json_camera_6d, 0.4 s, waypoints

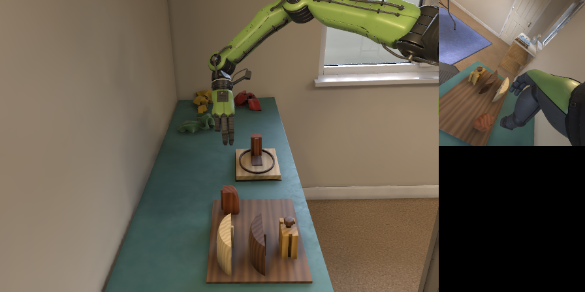R 27 -32 1132, 4 90 43, -4 44 -90, 63, tips 15 8 125, 24 86 125, 6 85 125, -10 40 66. Base. Camera 1547, -4 -90 -44
{"arm": {"position": [0.027, -0.032, 1.132], "rotation": [0.998, -0.022, -0.052, -0.037, 0.436, -0.899], "gripper": 0.063, "thumb": [0.015, 0.008, 0.125], "index": [0.024, 0.086, 0.125], "middle": [0.006, 0.085, 0.125], "ring": [-0.010, 0.040, 0.066]}, "base": [0.000, 0.000, 0.000]}

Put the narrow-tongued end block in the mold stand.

{"arm": {"position": [0.032, 0.057, 1.176], "rotation": [0.998, -0.022, -0.053, -0.038, 0.437, -0.899], "gripper": 0.063, "thumb": [0.015, 0.008, 0.125], "index": [0.024, 0.085, 0.125], "middle": [0.006, 0.086, 0.125], "ring": [-0.010, 0.040, 0.066]}, "base": [0.000, 0.000, 0.000]}
